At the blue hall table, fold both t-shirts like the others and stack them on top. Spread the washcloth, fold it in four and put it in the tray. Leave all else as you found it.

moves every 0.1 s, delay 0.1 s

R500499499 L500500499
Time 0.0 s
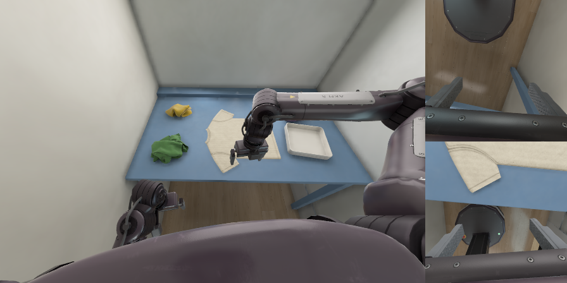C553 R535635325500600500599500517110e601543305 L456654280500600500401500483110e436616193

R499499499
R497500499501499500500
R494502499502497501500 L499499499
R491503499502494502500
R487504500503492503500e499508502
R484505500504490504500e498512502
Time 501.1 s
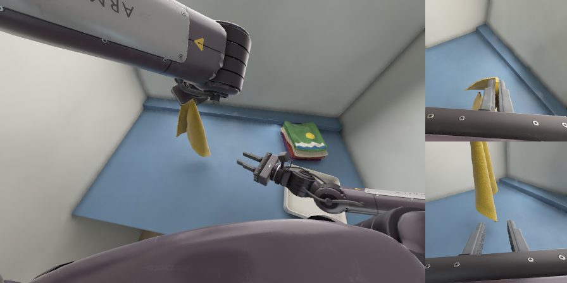C554 R528623323423527558561500579036e629553255 L478571353465566567580484558003e448489270

L498498502501509511500
L497499502501508511500
L497499503501508510500
L498498503501509510500e502502504
L498499502502509511500e499505507
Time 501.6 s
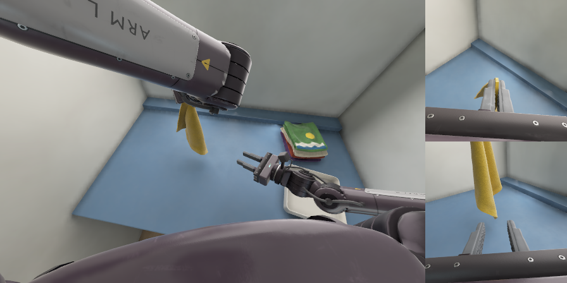C553 R528623323423527558561500579036e629553255 L477570355464557574590500544003e452488269

L497499502502509511500
L497499503501508511500
L498498502501508511500
L498499502501509511500e499503505
L498498503502509511500e494505509
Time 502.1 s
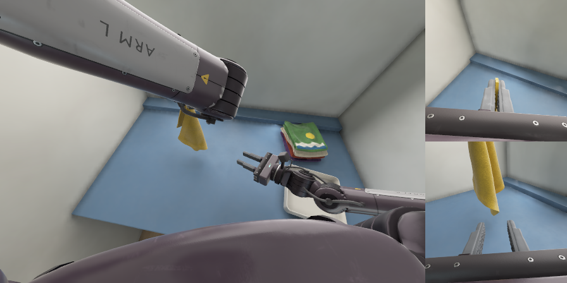C553 R528623323423527558561500579036e629553255 L476570357466548581594519529003e453489270

L497499503502508510500
L497500501501505506500
L499499498
hold
hold
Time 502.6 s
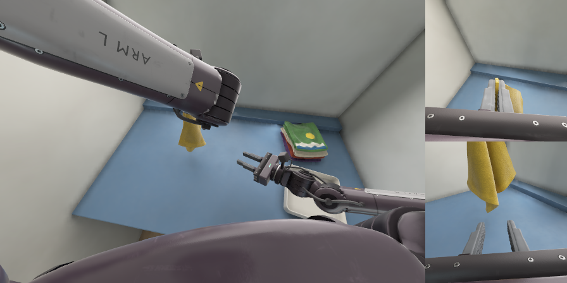C554 R528624323423527558561500579036e629553255 L476570359468543585593530520003e452490272

L499499499
hold
hold
hold
hold
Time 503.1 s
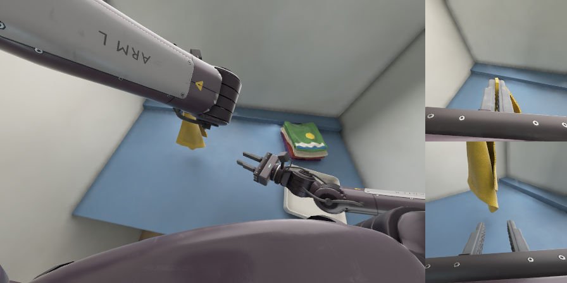C554 R528624323423527558561500579036e629553255 L476570359468543585593530520003e452490272

hold
hold
hold
hold
hold
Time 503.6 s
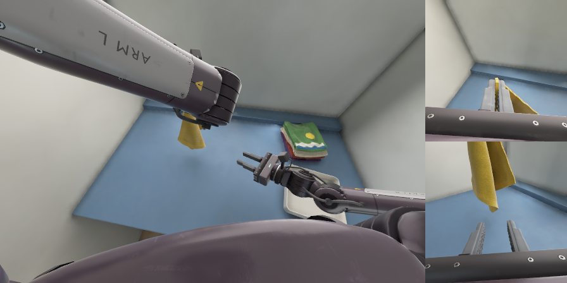C553 R528624323423527558561500579036e629553255 L476570359468543585593530520003e452490272

hold
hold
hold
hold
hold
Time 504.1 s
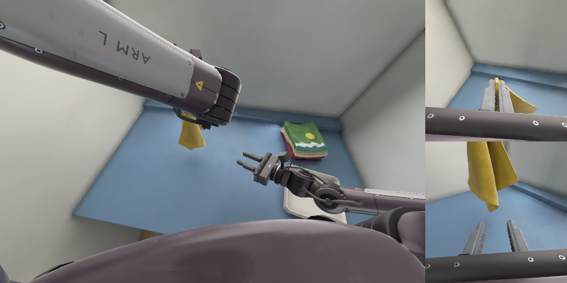C553 R528624323423527558561500579036e629553255 L476570359468543585593530520003e452490272

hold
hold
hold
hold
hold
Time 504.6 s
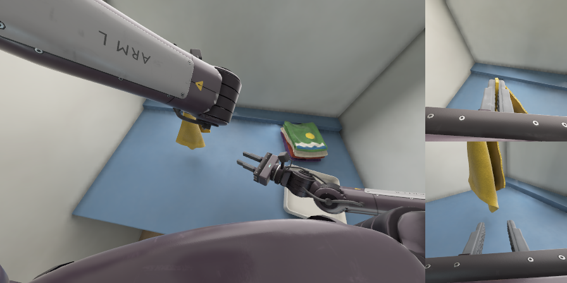C553 R528624323423527558561500579036e629553255 L476570359468543585593530520003e452490272

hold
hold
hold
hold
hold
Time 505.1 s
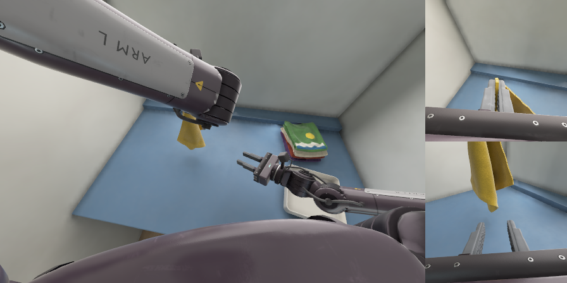C553 R528624323423527558561500579036e629553255 L476570359468543585593530520003e452490272

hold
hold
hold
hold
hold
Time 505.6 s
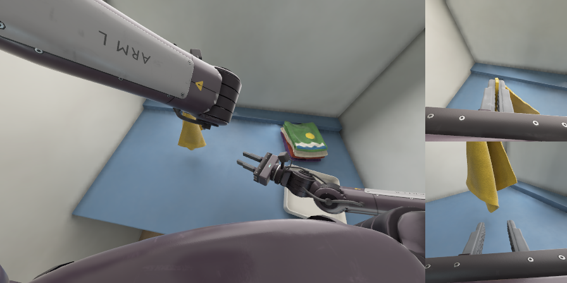C553 R528624323423527558561500579036e629553255 L476570359468543585593530520003e452490272

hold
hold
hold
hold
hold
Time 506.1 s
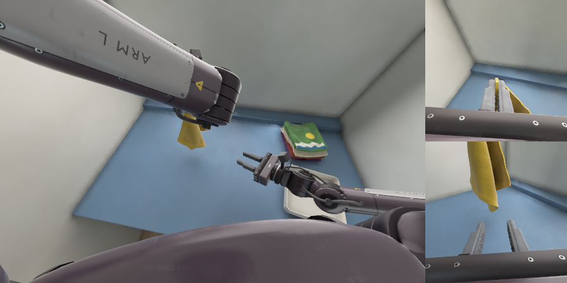C553 R528624323423527558561500579036e629553255 L476570359468543585593530520003e452490272

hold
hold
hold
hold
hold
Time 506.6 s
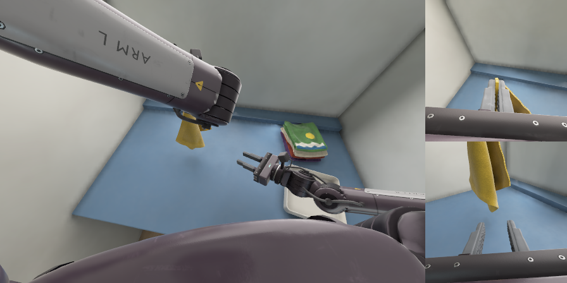C553 R528624323423527558561500579036e629553255 L476570359468543585593530520003e452490272

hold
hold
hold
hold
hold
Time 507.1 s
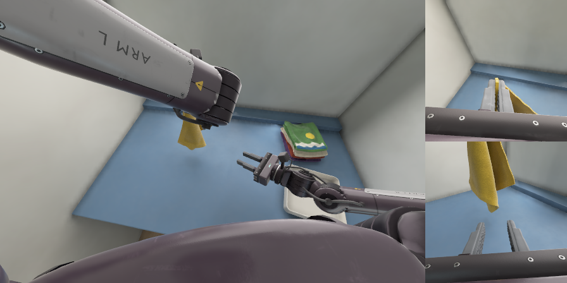C553 R528624323423527558561500579036e629553255 L476570359468543585593530520003e452490272

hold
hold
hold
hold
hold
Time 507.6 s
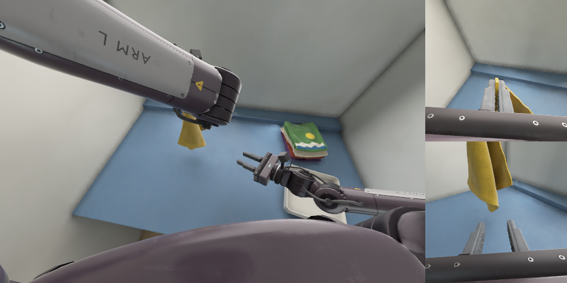C553 R528624323423527558561500579036e629553255 L476570359468543585593530520003e452490272

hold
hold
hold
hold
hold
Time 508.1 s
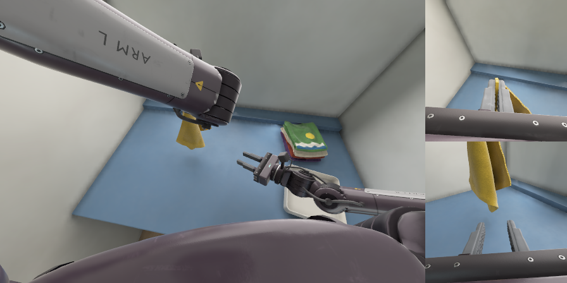C553 R528624323423527558561500579036e629553255 L476570359468543585593530520003e452490272

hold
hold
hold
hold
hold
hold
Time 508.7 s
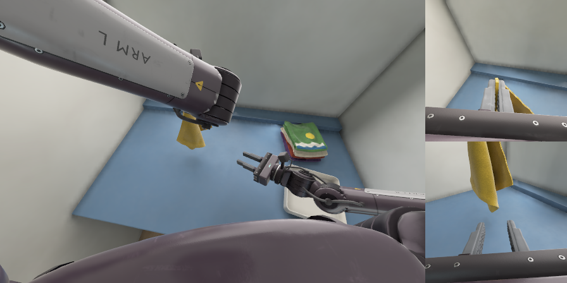C553 R528624323423527558561500579036e629553255 L476570359468543585593530520003e452490272

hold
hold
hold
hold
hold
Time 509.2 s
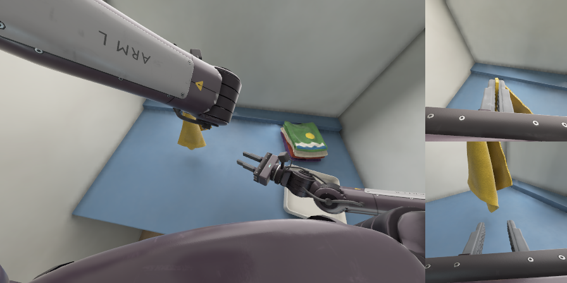C553 R528624323423527558561500579036e629553255 L476570359468543585593530520003e452490272

R499499501
R497499511501496500500
R494499522501492501500
R492498528501490501500
R490498528501490501500e493504524
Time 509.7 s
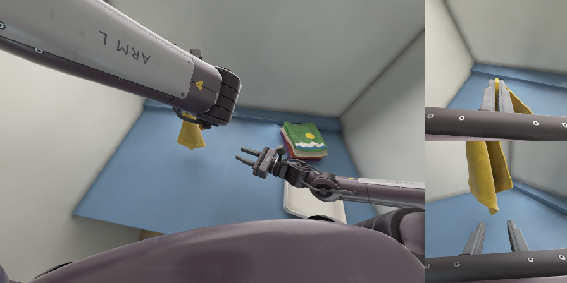C553 R526624330419526552554500584036e628554260 L476570359468543585593530520003e452490272

R490497526501490501500e492507523
R489497524501490501500
R489495524501491501500
R488496525500492500500
R487496524500492500500
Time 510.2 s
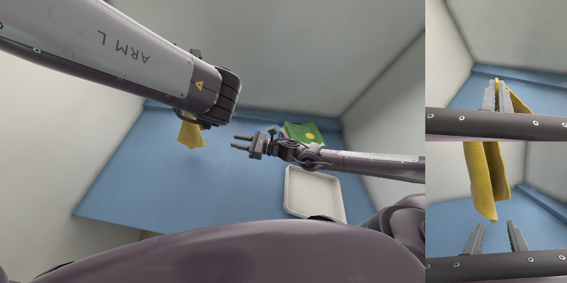C554 R520622345410523537538500593036e624556274 L476570359468543585593530520003e452490271

R485495524501492501500
R484495523501492501500
R483495522500492500500
R482493522500492500500
R482494520500492500500e479502527
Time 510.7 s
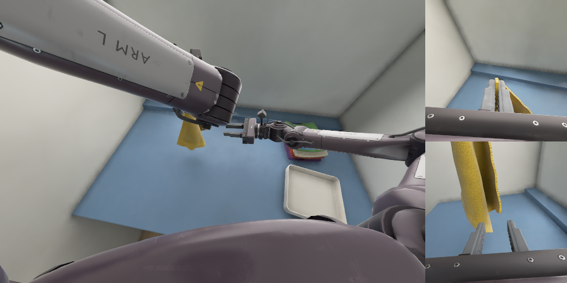C554 R512620358405522522523500597036e616559287 L476570358468543585593530520003e452490271

R488496512e485501518
hold
R500499498500500500500
hold
hold
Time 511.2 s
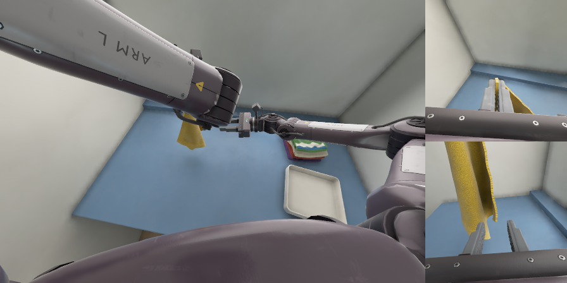C554 R508619362404522516517500599036e611559294 L476570358468543585593530520003e452490271

hold
hold
hold
hold
hold
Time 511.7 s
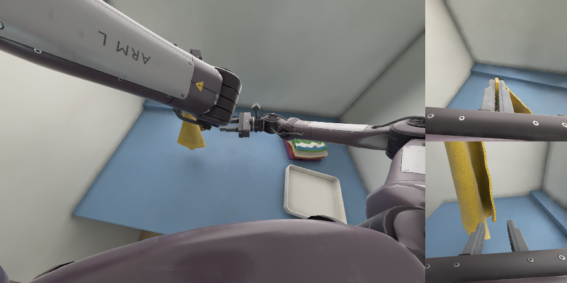C554 R508619362404522516517500599036e611559294 L476570358468543585593530520003e452490271

hold
hold
hold
R498499499
R490500500500499497500
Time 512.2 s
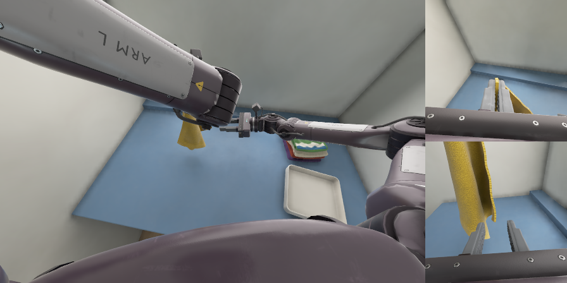C554 R508619362404522516517500599036e611559294 L476570358468543585593530520003e452490271

R482500500500498493500
R478500501499498492500
R479501501499498492500
R480502501499498494500
R480503501
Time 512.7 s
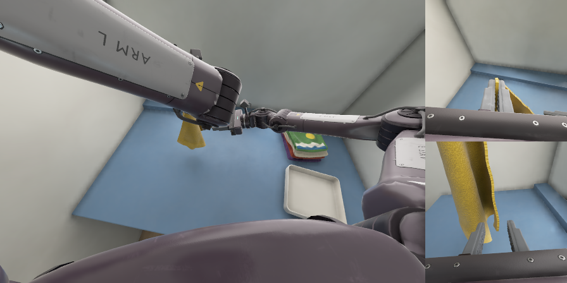C554 R499620363406533513513499599036e606557299 L476570358468543585593530520003e452490271

R480506501
R481507501
R488504500
hold
R499500499
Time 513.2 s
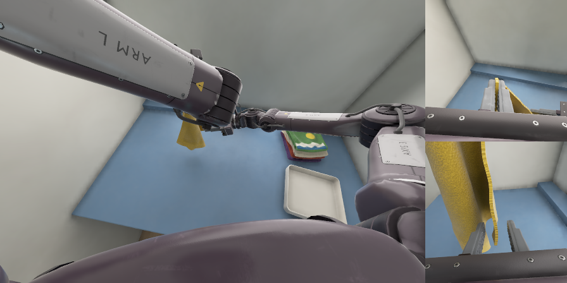C554 R491623364407534512513500599036e600559304 L476570358468543585593530520003e452490271

hold
hold
R500499499
Re498497502
hold
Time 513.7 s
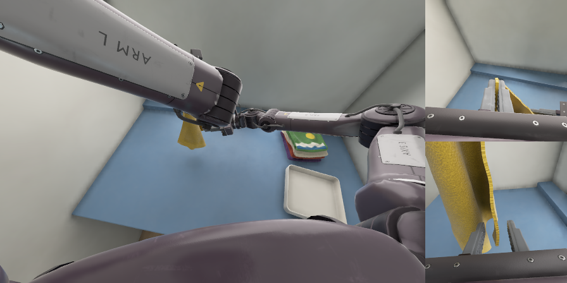C554 R491623364407534512513500599036e600559304 L476570358468543585593530520003e452490271

hold
hold
hold
hold
R499499498500500500495
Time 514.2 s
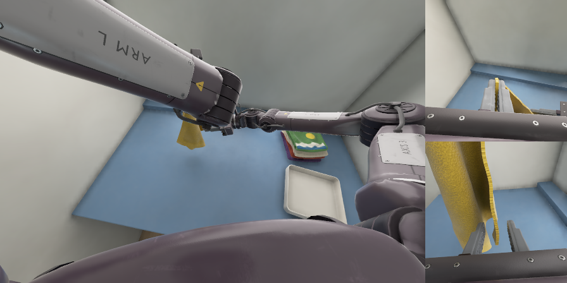C554 R491623364407534512513500599036e600558305 L476570358468543585593530520003e452490271

hold
R499499499
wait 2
R499499499501500500495
hold
R499499498500500500495
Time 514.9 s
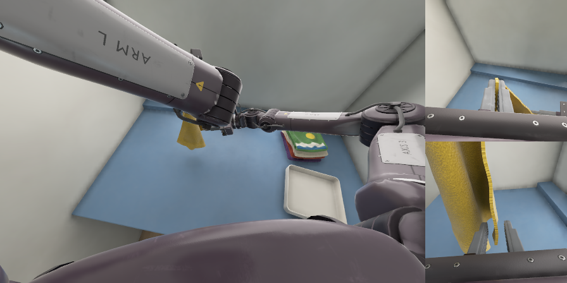C554 R490623364407534512513500599026e600558305 L476570358468543585593530520003e452490271

hold
R500499499500500500495
hold
R499499499500500499495
hold
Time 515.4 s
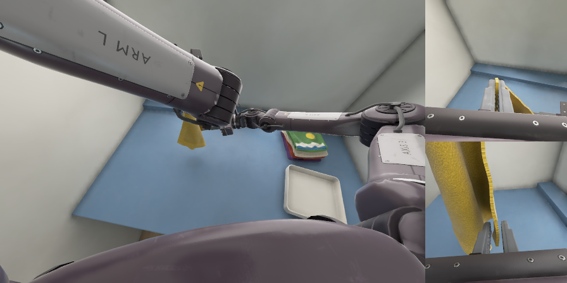C554 R491623364407534512513500599016e600558305 L476570358468543585593530520003e452490271

R499499498500500500497
hold
R500499499500500500497
R499499499
hold
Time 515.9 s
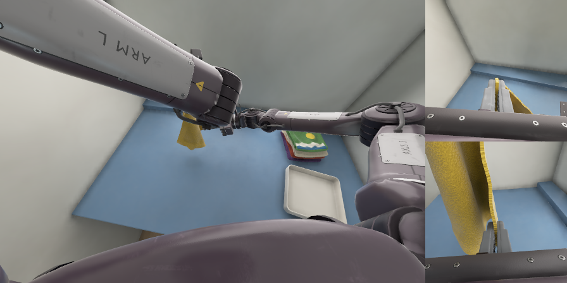C554 R491623364407534512513500599003e600558305 L476570358468543585593530520003e452490271

hold
hold
hold
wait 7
R500499498
hold
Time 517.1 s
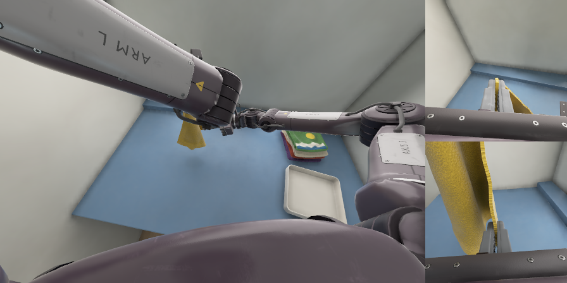C554 R490623364407534512513500599003e600558305 L476570358468543585593530520003e452490271

hold
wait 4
R504494504502497496500 L495499499500506500500
R508489509503494492500 L492500500500512500500
R509486511503493491500 L490500500501514500500e461499500
R508486510502493491500 L490501499501514500500e453505503
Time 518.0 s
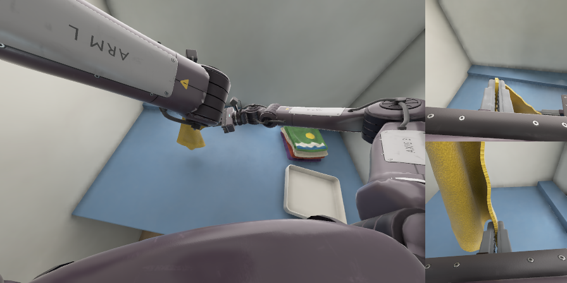C554 R492621367408539509509497600003e599555305 L474570359475543587595530512003e446488270

R509487511503494490500 L491502500501514499500e449509503
R509487511503493490500 L492502500501514499500e446513500
R509488510503493491500 L493502500501514500500e445517497
R508487510503493491500 L493503499501515500500e445521494
R507487510503493491500 L493503499501515500500e446524491
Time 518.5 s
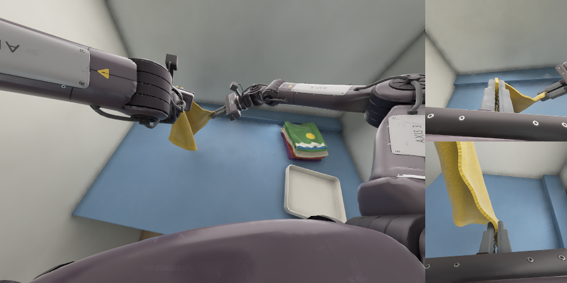C554 R498614373416554500495491599003e595544308 L470571359499541591595530488003e419493269

R506488509503493490500 L492503500501514500500e449528489
R506489509503493490500 L493505500500514499500e454531488
R506488509503494491500 L494505500500515499500e459532487
R506489509503494491500e478489507 L494504500501515500500e464533487
R506489509504494490500e477490507 L494505500502514500500e470533488
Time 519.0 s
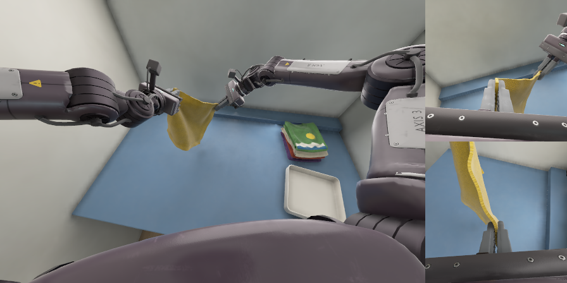C554 R502608379427568494481488597003e586534312 L467574360523540589589529464003e394508262

R505489509506494490500 L495506500501514499500e476532490
R505489509508494490500 L495508500501514499500e480531492
R505490510509495491500e482490503 L495511500501514499500e484529494
R504490510509495491500e483494503 L495514501501514499500e488527497
R504490509509495490500e481494503 L495516501501514499500e492525500
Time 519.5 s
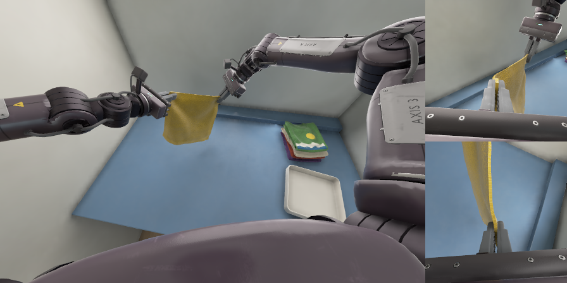C554 R505602385441581496468481593003e577526313 L464579361545538581577529443003e380524256

R505490509509495490500e481493502 L495518502501514499500e494523502
R504490509509495491500e481493502 L496519501501514499500e497521505
R504490509509495491500e481494502 L496520501501513500500e499519508
R504491509509495490500e481495502 L496521502501513500500e501519510
R504492507508495491500e482497502 L496520502501512499500e502518511
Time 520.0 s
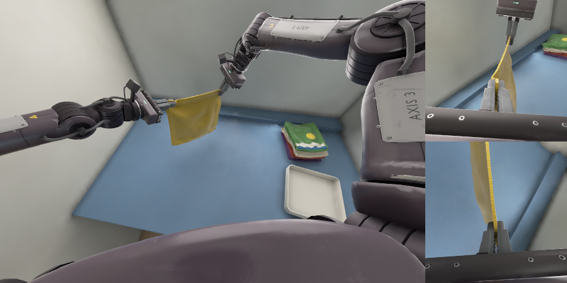C554 R507597391456590506455473585003e569521313 L461589362565536567560529426003e377537255

R503494505505497494500e486500502 L497513500500508499500
hold
L500500498500500501500
hold
hold
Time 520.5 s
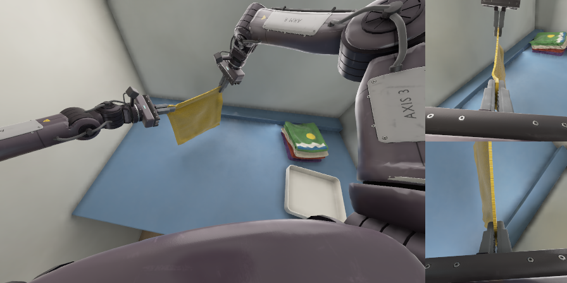C554 R507595393464593510448471580003e565520313 L460595363574534559551530419003e378542258

R503499499
hold
hold
hold
hold
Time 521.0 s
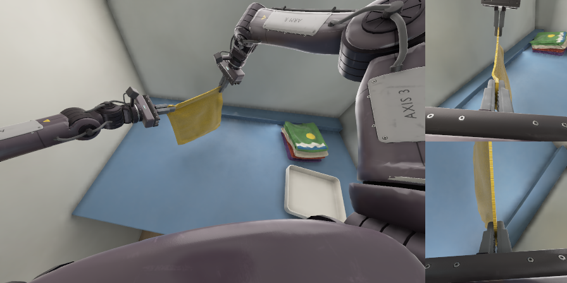C554 R507595393464593510448471580003e565520313 L460595363573534559551530419003e377542258

hold
hold
hold
hold
hold
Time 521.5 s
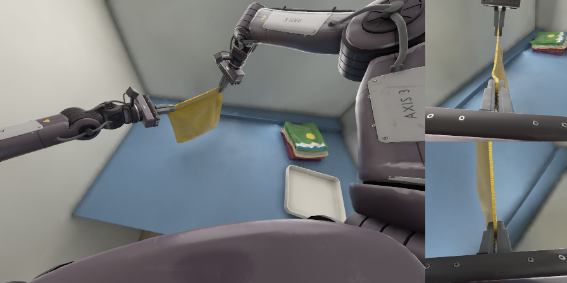C554 R507595393464593510448471580003e565520313 L460595363573534559551530419003e377542258

hold
hold
hold
hold
R505511499504501502500 L501511497503499503500
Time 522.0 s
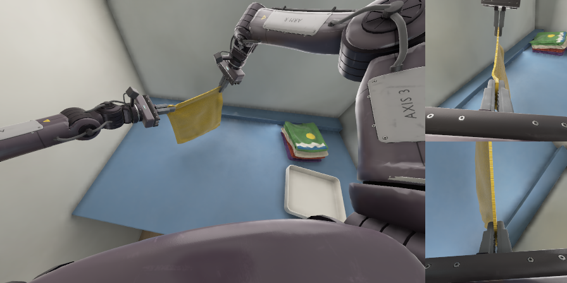C554 R507595393464593510448471580003e565520313 L460595363573534559551530419003e377542258

R506523498508501505500e530518501 L502522496506499505500
R508526496509501506500e536522499 L504525494507499506500e501513505
R510523494508501505500 L505523493507499506500e500515502
R510519490506501504500 L505521489504498505500
R511517486504501503500 L506518485502498504500
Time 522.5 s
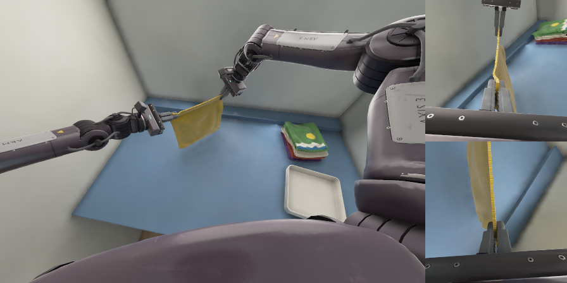C554 R509605391458588521451458577003e579526312 L462605361571533562548542423003e377547259

R513516482503501502500 L508517481501498504500
R514516480 L510517478500498504500
R514516480502501501500 L511517478500498504500
R514517481502501501500 L511518479500498504500e500514498
R514517482 L510518480
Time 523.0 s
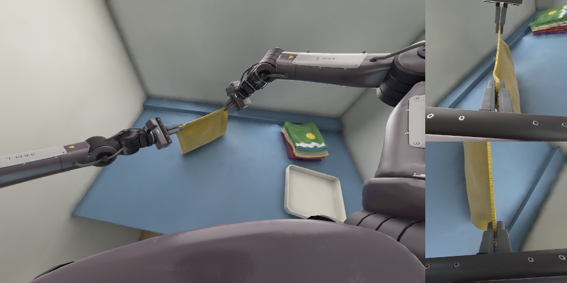C554 R514614383455585526453453575003e592531308 L467614353567535565548547425003e377550259

R513517482 L509518480499499502500
R513518482e515515493 L509518480499499502500
R514518482 L509519481498498502500
R514518482 L509519481498498502500
R513518483 L509519480499498502500
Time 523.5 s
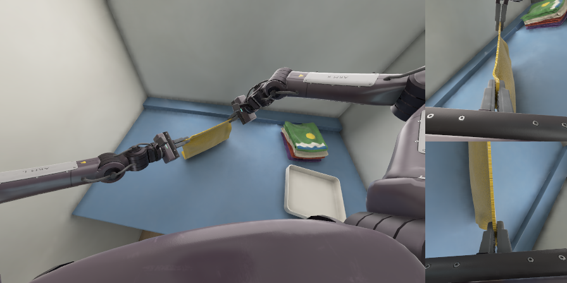C554 R521624373454585526453452574003e601537303 L473624343565538566547547426003e377556259

R513518483 L509519480499498503500
R513518482 L509519480
R513518482 L509519481498499502500
R513518483e512515490 L508519481
R513518483 L508519480499498502500
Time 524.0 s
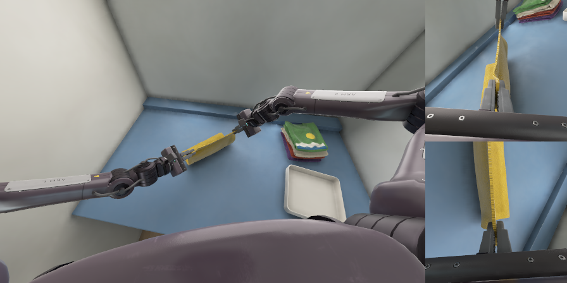C554 R527634364454585526453452574003e608542299 L479634334563541566547548426003e379563261

R513518482 L509520480499498502500
R512517483 L509519480499498502500e508512508
R512517483 L508518480498499502500
R513517482 L508518480498499503500
R514516481 L509518480499498503500
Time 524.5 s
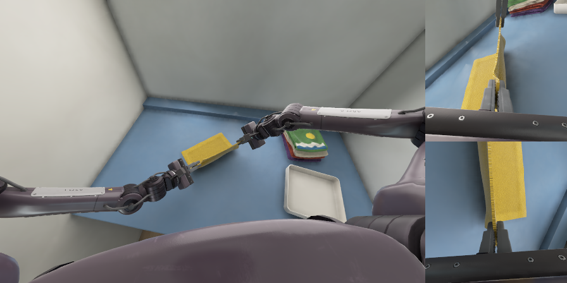C554 R532644355454585526453452574003e613547293 L485644325561543566547548426003e383570264

R514516481e511512485 L510517479499498503500e504510503
R513515481 L509517478498498503500e510516504
R514515481 L510516478498498502500
R514514481 L510515477498498502500
R514511480 L510513477
